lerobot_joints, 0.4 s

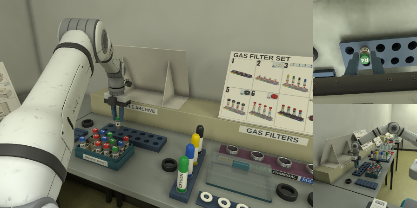R joints -36 55 63 0 61 23, 622 408 74, 0 0 -100, 22 -98 0, 25. Torso joints 524. Camera 42 -227 486, 75 54 -37, 60 -80 3
{"j1.pos": -35.9, "j2.pos": 55.3, "j3.pos": 63.3, "j4.pos": 0.1, "j5.pos": 61.1, "j6.pos": 23.3, "grip.pos": 23, "t1.pos": 523.8}

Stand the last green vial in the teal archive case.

{"j1.pos": -35.9, "j2.pos": 54.6, "j3.pos": 63.0, "j4.pos": 0.1, "j5.pos": 62.1, "j6.pos": 23.3, "grip.pos": 0, "t1.pos": 523.9}
